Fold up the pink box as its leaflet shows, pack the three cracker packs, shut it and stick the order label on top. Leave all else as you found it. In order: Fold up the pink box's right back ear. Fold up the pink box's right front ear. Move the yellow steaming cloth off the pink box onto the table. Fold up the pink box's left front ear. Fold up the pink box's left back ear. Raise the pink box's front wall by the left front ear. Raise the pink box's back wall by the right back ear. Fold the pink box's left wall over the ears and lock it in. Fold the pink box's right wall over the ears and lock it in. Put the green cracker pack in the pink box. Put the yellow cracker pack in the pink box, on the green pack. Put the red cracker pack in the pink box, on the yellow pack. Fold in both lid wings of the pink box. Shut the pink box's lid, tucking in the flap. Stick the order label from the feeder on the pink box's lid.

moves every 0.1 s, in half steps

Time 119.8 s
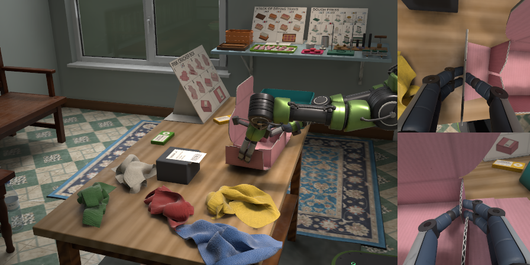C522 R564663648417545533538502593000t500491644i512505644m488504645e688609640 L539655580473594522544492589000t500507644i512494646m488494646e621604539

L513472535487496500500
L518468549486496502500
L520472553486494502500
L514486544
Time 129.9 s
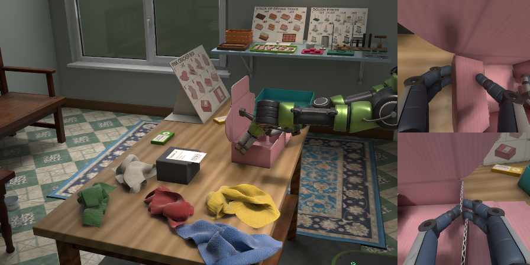C522 R564662648416541535538500592000t500491644i512505645m488504644e688609640 L541655604461581544553481583043t500531645i512470646m488470647e625605542

L497542508497484508500i500504500m500505500
L494554511497470520500m500505500
L489564511492470534500i500504500m500505500
L484568508487478543500i500499500m500501500
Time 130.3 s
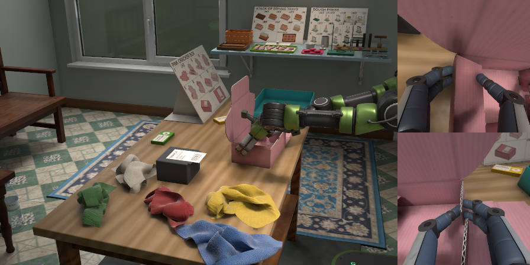C522 R564662648416541535538500592000t500491644i512505645m488504644e688609640 L540658605450577538545486588041t500532645i512474646m488473647e630607542

L482564507480490545500t500488497i500508498m500510497
L484556505476496545500t500475492i500517495m500518494
L485542503476500537500t500468486i500524491m500525490
L490532503479502527500t500477490i500521492
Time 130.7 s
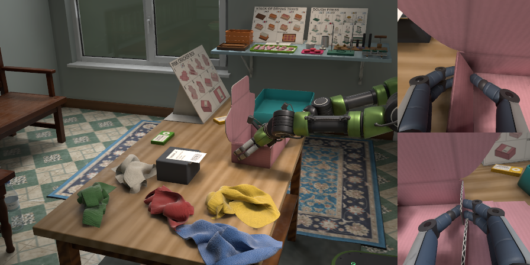C522 R564662648416541535538500592000t500491644i512505645m488504644e688609640 L537664605431566528542506591019t500518641i512481644m488482644e635607542

L493524502490502513500t500479492i500523492m500523493
L493518502502500501500m500520494
L494514501512500494500i500522492
L492514501517500491500t500481491
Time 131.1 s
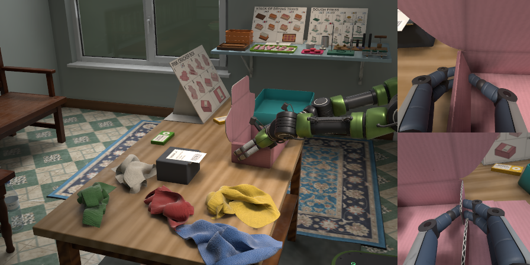C522 R564662648416541535539502592000t500491644i512505645m488504644e688609640 L536664604427563526542510590013t500516642i512485644m488486643e636608541

L492514501519500489500t500480490i500520492
L492514501519500489500m500517494
L493514500517500488500
L493514500517500488500
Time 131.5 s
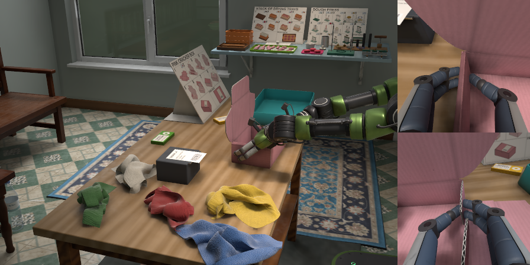C522 R564662648416541535539501592000t500491644i512505645m488504644e688609640 L536664604430564532542500591012t500516642i512487643m488487643e635608541

L493514500511500489500i500516493
Lt500477489i500519493m500519493
hold
L494518501501500496500
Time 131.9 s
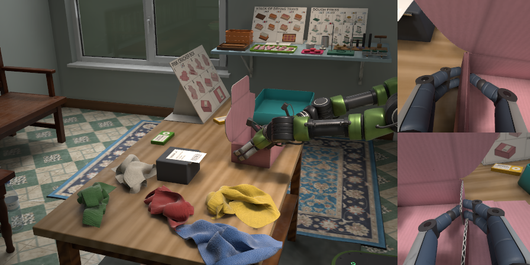C522 R564662648416541535539501592000t500491644i512505645m488504644e688609640 L536663604433565535542494591011t500517642i512489644m488488644e634608541

Lt500475487m500519492
L496520502
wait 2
R497518498 L497520500494500501500
R497516498 L500522500489500504500
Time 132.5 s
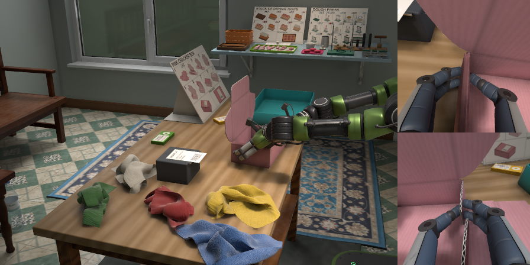C522 R564662648416541535539502592000t500491644i512505645m488504644e688609640 L536663604433565535542494591011t500517643i512490644m488488644e634607541

R497514498 L500524500488500509500
L500528500494500511500
R497512498 L499530502502502514500
L500532500506502515500t500475487i500519491m500518493
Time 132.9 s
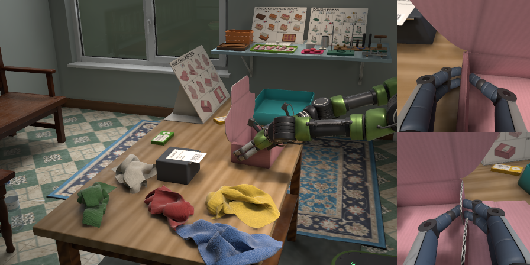C522 R564662648416541535539501592000t500491645i512505645m488504645e688609640 L536664603429562532542500591009t500516642i512490644m488490643e636608540

L500536500506500515500
L500540500508500516500t500475487i500518491m500519492
R495514496
hold
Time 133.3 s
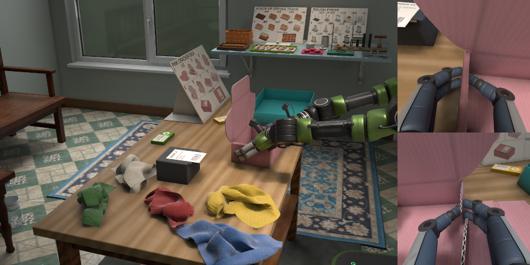C522 R564662648416541535539501592000t500491645i512505645m488504645e688608640 L536664603427560532541501591003t500512642i512491643m488491643e636608540

hold
hold
hold
L502544501509504512500
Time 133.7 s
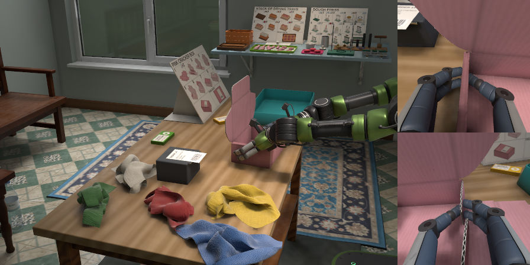C522 R564662648416541535539501592000t500491644i512505645m488504645e688609640 L535664603426559531541504591003t500512642i512491643m488492643e636608540

L500546500507502513500
R494512498 L500548500507502513500
hold
hold
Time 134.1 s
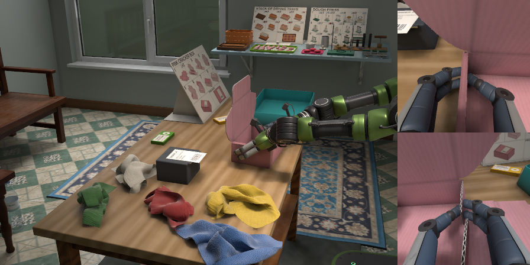C522 R564661648416540536539501592000t500491644i512505645m488504645e688609640 L535663603424558530542509590003t500512642i512491643m488492643e636608540

L501550498
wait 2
L501554498515500507500
L501558498517500508500
hold
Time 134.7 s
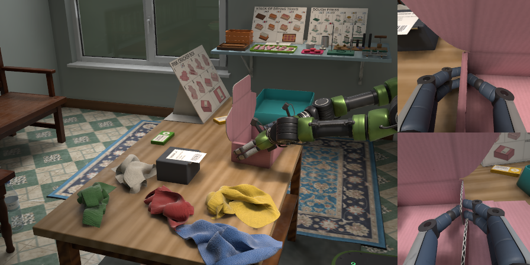C522 R564661648415540536539501592000t500491644i512505645m488504644e688609640 L535663603424557531543509590003t500512641i512491644m488492643e637608540

hold
L501560498514498505500
hold
hold
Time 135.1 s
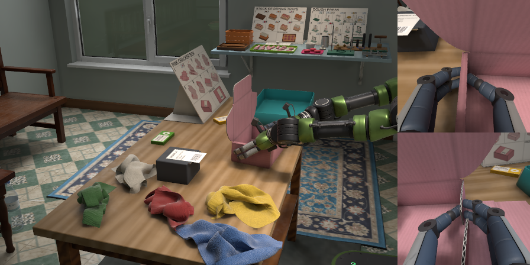C522 R564661648415539536539501592000t500491644i512505645m488504644e688609640 L536663603423556531543508590003t500511641i512490644m488492643e637608540

hold
L502560497
hold
hold
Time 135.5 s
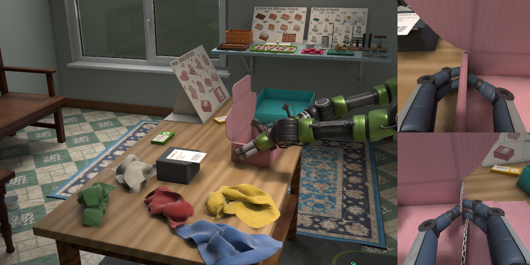C522 R564661648415540536539501592000t500491644i512505645m488504644e688609640 L535663603423556531543509590003t500512641i512490644m488492643e637608540

L502548497
R490514497 L501538496
R482514491502494501500 L498534483514494505500
R472514481503488502500 L499528469515488507500
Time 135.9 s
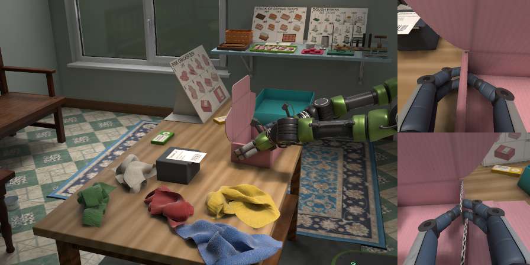C522 R563661647415540535538501592000t500491644i512505645m488504645e688609641 L535663602423557529541509591003t500512642i512491644m488492643e637608540

R466514472503484502500 L497524458515484509500
R464514465503482502500 L499524452513484510500
R462514464503480502500 L499524449511484511500
R462514464503480502500 L499524452509486512500
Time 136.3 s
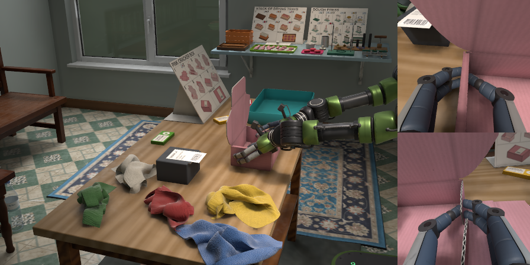C522 R558661642412540527530501595000t500491644i512505645m488504645e684609641 L535663595421557523531505595003t500512642i512491643m488492643e641609538

R461516465502480501500 L498524453506486512500
R460516464502480501500 L498524453506486512500
R460518464503480500500 L499526452504484511500
R459518461503480500500 L499524452504484511500
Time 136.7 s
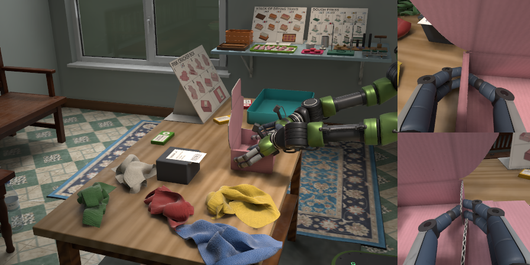C522 R553661637410539518520500598000t500491644i512505645m488504645e679609641 L534663587419556515522506598003t500512642i512491643m488492643e644609537

R459518461503480500500 L498524453504484511500
R459518461502480501500 L500524454504486511500
R459520461502480501500 L500524454504484511500
R459520461502480501500 L500524454504484511500
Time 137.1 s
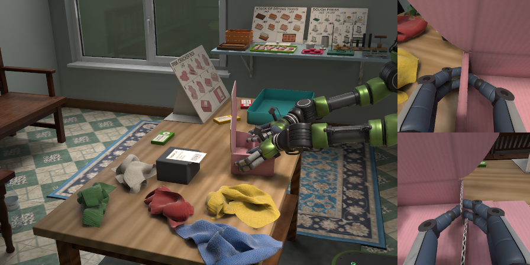C522 R548661631408539509510500599000t500491644i512505645m488504645e672609642 L534663580417556506512507599003t500512642i512491643m488492643e647609535

R459520461500480500500 L501526456505484509500
R461524462501482498500 L502526458505484509500
R469524471501486498500 L502526471
hold
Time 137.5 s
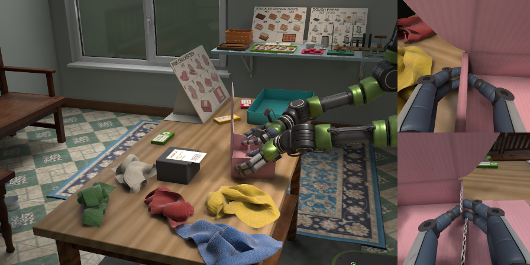C522 R543661626408539502502500600000t500491644i512505645m488504645e666609642 L533663574416555500505508600003t500512642i512491644m488492643e650609534

R489524491 L502528494
hold
L503528500510500507500
hold
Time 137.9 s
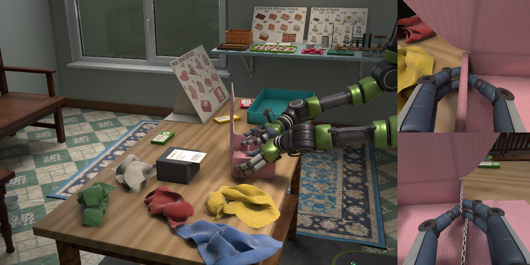C522 R543661625408539500501500600000t500491644i512505645m488504645e664609642 L533663573416554499504508600003t500512642i512491644m488492643e650609534

hold
hold
R497518500500500497500
hold
hold
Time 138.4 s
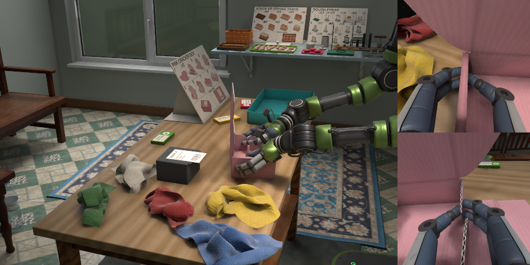C522 R543661625408539500501500600000t500491644i512505645m488504645e665609642 L533662573416554499503507600003t500512642i512491644m488492643e650609534

hold
R497516500
hold
hold
hold
R497516500
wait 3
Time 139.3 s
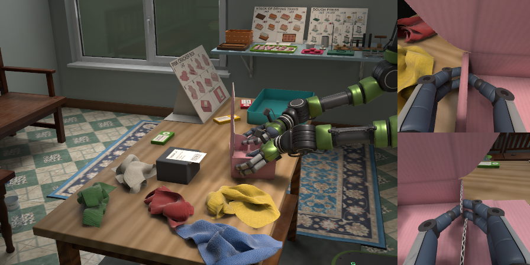C522 R543661626408540501501500600000t500491644i512505645m488504645e665609642 L533662573416554499504507600003t500512642i512491643m488492643e650609534

hold
R493520500500498500500t500518491i500486494m500488495 L500530500507500500500
R491524498t500502500i500498500m500499500 L497530500506500495500
R490524497502498501500t500499500i500501500m500501500 L497530500
Rt500498500i500502500m500502500
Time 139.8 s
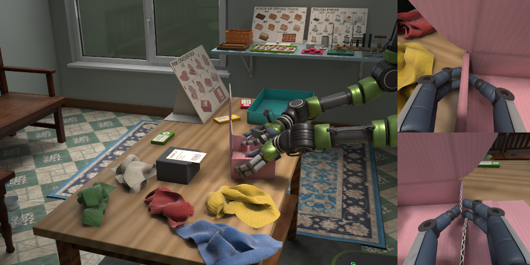C522 R543661625408540501501501600000t500489646i512506646m488505645e665609642 L533664572419558499502505600003t500512642i512491643m488492643e649609535

Rt500497499i500503499m500503499
R496516499t500493499i500509500m500509500
R496506499t500488500i500514500m500513501
R496492499t500487500i500512501
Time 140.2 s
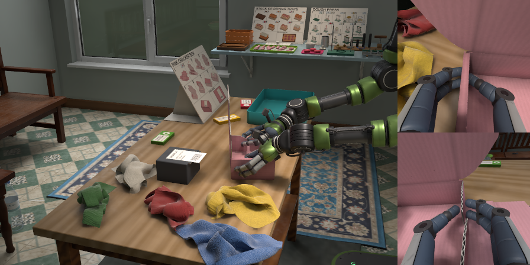C522 R542661625409540500500500600014t500482645i512514646m488513645e664609642 L533664572419559499502505600003t500512642i512491643m488492643e649609535

R496462499t500489500m500508501
R495436504500498500500t500493500
R495426519496496479500t500499500
R497436540491492455500t500505500
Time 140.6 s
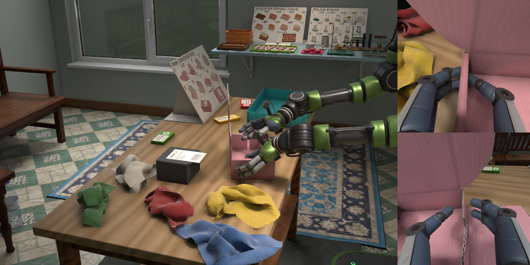C522 R543652625409541499499501600031t500472645i512521646m488521646e667609642 L533664572419559500503504600003t500512642i512491643m488492643e649609535

R498466562486490429500
R502494580484488409500
R505514589480488399500
R510528596478488397500
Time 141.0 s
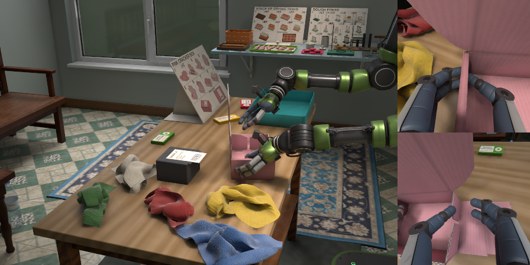C522 R544647634431572489495510599026t500477645i512521646m488521646e657607645 L533664572419559500503504600003t500512642i512491643m488492643e649609535

R516552608477488409500
R521580614474486425500
R527614612473488446500
R533638598474492462500
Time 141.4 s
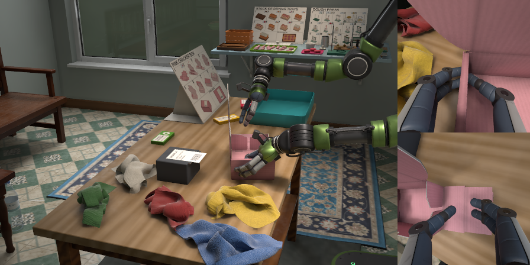C522 R546651650463590477494523597026t500477645i512521646m488521646e637600655 L533664572419559500503504600003t500512642i512491643m488492643e649609535

R538640569478496473500
R540628540483498477500
R539608515
hold
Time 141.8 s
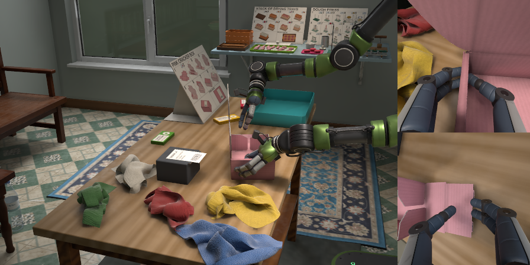C522 R546659661466589471493529596026t500477645i512521646m488521646e630594663 L533664572419559500503504600003t500512642i512491643m488492643e649609535

hold
hold
hold
hold
hold
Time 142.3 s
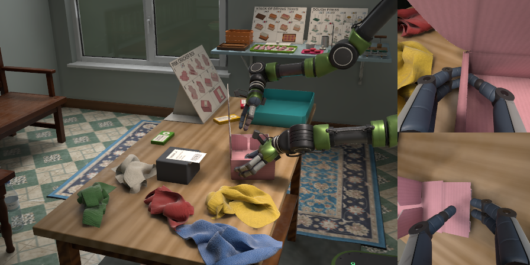C522 R547660662467590471493529596026t500477645i512521646m488521646e630594663 L533664572419559500503504600003t500512642i512491643m488492643e649609535

hold
R532578484
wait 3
R534578486
hold
hold
R543600480490502480500 L499524504498502509500
R551620476 L501526506497502508500
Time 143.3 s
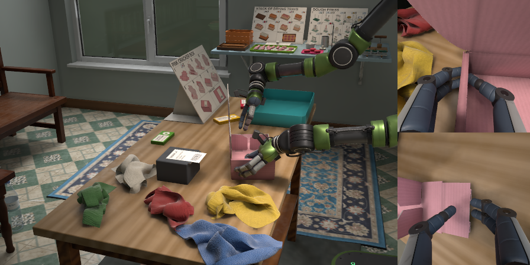C522 R546660662467590471493529596026t500477645i512521646m488521646e629594663 L533664572419559500503504600003t500512642i512491643m488492643e649609535

R554624473489504479500
R548610474
R544596473489502479500 L500526503498502509500
R542588469
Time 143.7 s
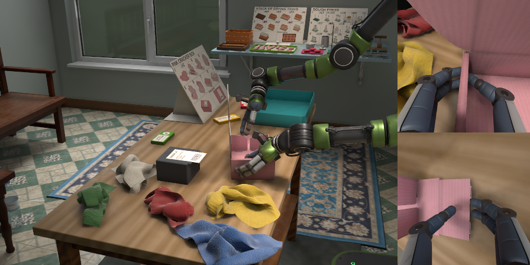C522 R548665661466589471495529596026t500477645i512521646m488521646e630594663 L533664572419559499503506600003t500512642i512491643m488492643e649609535

R539584459490500480500
R535580451
R534574456
R531566463492500481500
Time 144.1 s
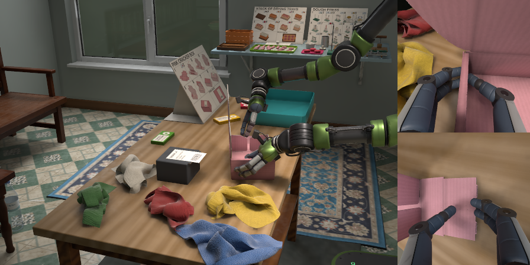C522 R548665657466589471495529596029t500477645i512521646m488527647e631595661 L533664572419559499503506600003t500512642i512491643m488492643e649609535

R524538473502502484500m500493499
R514512475513506487500m500490498 L501526506
R509494472520508487500t500501501m500487498
R507488468524510488500m500484497 L501526506
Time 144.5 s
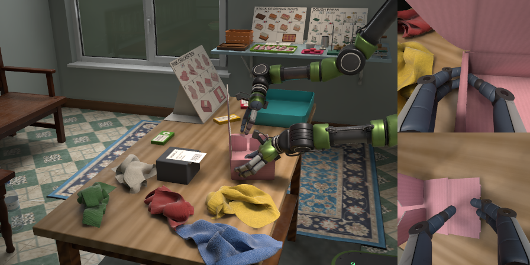C522 R547661655466592479497521598031t500477645i512521646m488531648e635598657 L533664572419559499503506600003t500512642i512491643m488492643e649609535

R505488461523508490500m500482496
R504494458519508492500m500480495
R504506465m500479495
Rm500479494
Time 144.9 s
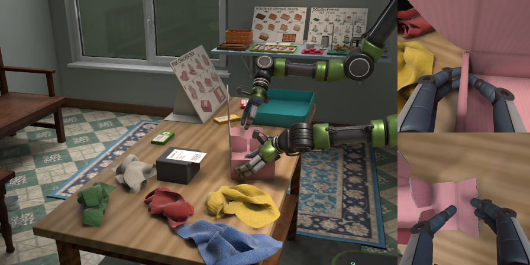C522 R547653651466594492501509600028t500478646i512521646m488526648e640601652 L533664572419559498503507600003t500512642i512491643m488492643e649609535

R505532486499502492500m500481494
Rm500482495
hold
Rm500488497
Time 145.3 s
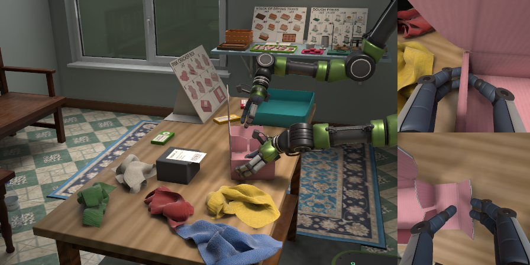C522 R547652650465594494502507600023t500478646i512521646m488516645e640602651 L533664572419559498503507600003t500512642i512491643m488492643e649609535

R506546495m500491497
Rm500493498
R510552507489498491500m500495499
R513560525482496491500m500497500
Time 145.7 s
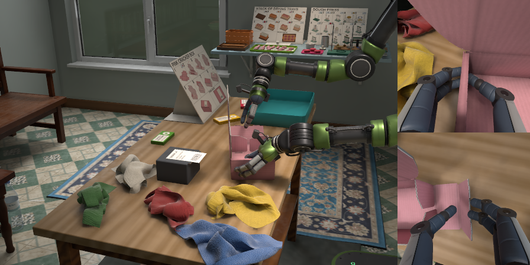C522 R547652650465594493502508600022t500478646i512521646m488514644e640601651 L533664572419559498503507600003t500512642i512491643m488492643e648609535

R516568542473492489500m500498501
R518574552469492488500m500499501
R524606551465492486500m500499501
R538658539463492482500m500504501
